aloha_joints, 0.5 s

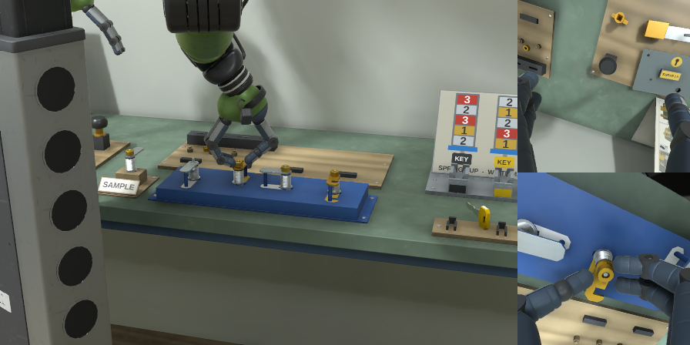R joints -45 -26 100 -37 -73 -87, 258 -120 55, -6 4 -100, -79 61 8, 18, tips 0 -18 129, 12 17 130, -12 17 131. L joints 14 -30 130 -31 -110 -77, 243 296 216, 8 -12 -99, -57 81 -15, 126, tips 0 75 145, 12 -74 147, -12 -74 147. Torso joints 833. Base. Camera -737 -1037 552, 70 62 -35, 65 -76 -1
[0.240, -0.521, 2.270, -0.546, -1.915, -1.348, 1.00, 0.000, 0.075, 0.145, 0.012, -0.074, 0.147, -0.012, -0.074, 0.147, -0.779, -0.447, 1.742, -0.649, -1.273, -1.515, 0.14, 0.000, -0.018, 0.129, 0.012, 0.017, 0.130, -0.012, 0.017, 0.131, 0.833, 0.000, 0.000, 0.000]

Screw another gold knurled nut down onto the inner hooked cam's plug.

[0.240, -0.520, 2.270, -0.546, -1.915, -1.347, 1.00, 0.000, 0.075, 0.145, 0.012, -0.074, 0.147, -0.012, -0.074, 0.147, -0.596, -0.544, 1.795, -0.287, -0.658, -2.676, 0.15, 0.000, -0.018, 0.129, 0.012, 0.017, 0.130, -0.012, 0.017, 0.130, 0.833, 0.000, 0.000, 0.000]
